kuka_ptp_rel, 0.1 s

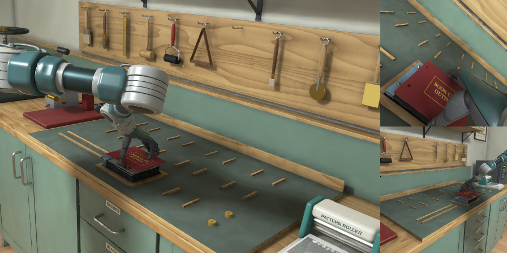R joints 82 90 -111 128 31 -55 86, 412 -345 76, 1 5 -100, 92 -40 -1, 96, tips 17 -11 123, 24 127 113, 4 122 122, -15 127 112, -27 76 109. Torso joints 710. Base. Camera -762 -842 612, 92 24 -31, 28 -96 6

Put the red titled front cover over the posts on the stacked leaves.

PTP_REL {A1 -0.16, A2 -0.97, A3 0.02, A4 0.04, A5 -0.32, A6 -0.65, A7 0.91}
